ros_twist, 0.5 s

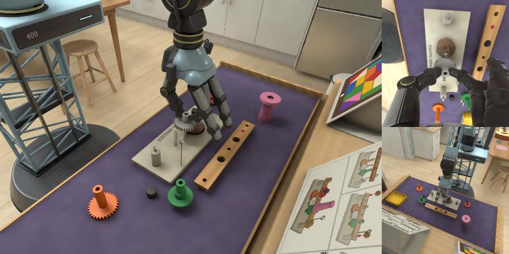R 698 -41 903, 1 0 -100, 100 -8 1, 13, tips 0 -19 175, 30 100 174, 0 16 177, -30 106 171. Camera 934 -464 1277, -35 67 -65, 87 49 4

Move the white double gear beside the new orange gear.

twist: {linear: {x: -0.053, y: -0.110, z: 0.086}, angular: {x: 0.00, y: -0.01, z: 0.00}}
gripper: {position: 0.000}
thumb: {thumb_x: 0.000, thumb_y: 0.000, thumb_z: 0.000}
index: {index_x: 0.000, index_y: -0.009, index_z: 0.002}
middle: {middle_x: 0.000, middle_y: 0.000, middle_z: 0.000}
ring: {ring_x: 0.000, ring_y: -0.008, ring_z: 0.004}
